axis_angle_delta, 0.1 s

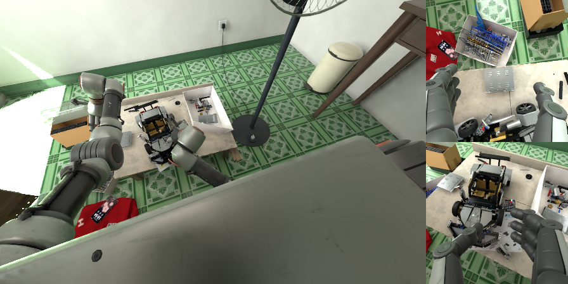R 533 20 207, 69 25 -67, 40 -91 7, 45, tips 0 -32 145, 23 30 146, 0 30 146, -23 30 146. L 729 363 194, 3 42 -91, 97 -23 -8, 126, tips 0 73 145, 23 -71 147, 0 -71 147, -23 -71 147. Base. Camera 112 -22 785, 46 -16 -87, -34 -94 0

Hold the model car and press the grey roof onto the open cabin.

right position: 0.0 0.0 -1.9; gripper: 4.6; thumb: 0.0 -0.1 0.0; index: 0.0 0.0 0.0; middle: 0.0 0.0 0.0; ring: 0.0 0.0 0.0
left position: 0.0 0.0 -1.9; gripper: 12.6; thumb: 0.0 0.0 0.0; index: 0.0 -0.1 0.1; middle: 0.0 -0.1 0.1; ring: 0.0 -0.1 0.1
base: 0.0 0.0 0.0
